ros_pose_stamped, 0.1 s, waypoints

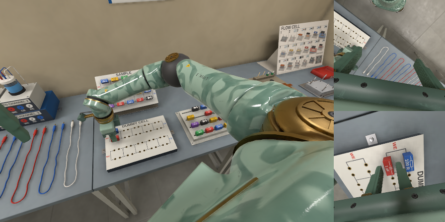R 521 -138 57, 0 0 -100, 90 -43 0, 28. L 341 77 414, 0 0 -100, 0 100 0, 110. Base. Head -44 46. Camera 95 -56 595, 50 -48 -72, -69 -72 0
right_pose: {position: {x: 0.5208, y: -0.1384, z: 0.0574}, orientation: {x: -0.846, y: -0.533, z: -0.001, w: 0.001}}
right_gripper: {position: 0.0278}
left_pose: {position: {x: 0.3406, y: 0.0768, z: 0.4142}, orientation: {x: 0.000, y: -1.000, z: 0.000, w: 0.001}}
left_gripper: {position: 0.1100}
base: {forward: 0.0000, left: 0.0000, turn_left: 0.000}
head: {pan: -0.764, tilt: 0.803}

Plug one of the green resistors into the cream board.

right_pose: {position: {x: 0.4995, y: -0.1646, z: 0.0799}, orientation: {x: -0.842, y: -0.539, z: 0.002, w: -0.001}}
left_pose: {position: {x: 0.3397, y: 0.0767, z: 0.4137}, orientation: {x: 0.000, y: -1.000, z: 0.000, w: 0.000}}
base: {forward: 0.0000, left: 0.0003, turn_left: 0.000}
head: {pan: -0.762, tilt: 0.802}
